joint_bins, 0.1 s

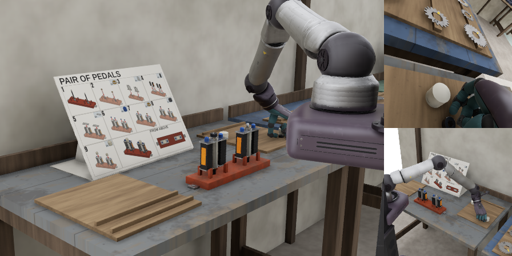R joints 53 74 -4 58 137 -53 -67, 332 -577 805, 0 0 -100, -74 -67 0, 15, tips 17 26 107, 17 68 108, 7 43 74, -10 40 66, -21 39 60. Torso joints 735. Base. Camera -82 1117 1261, 40 -89 -24, -91 -41 1

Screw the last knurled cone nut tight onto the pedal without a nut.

128 128 128 128 128 128 128 37 129 130 128 129 126 128 128 128 128 128 128 128 128 128 128 128 128 128 128
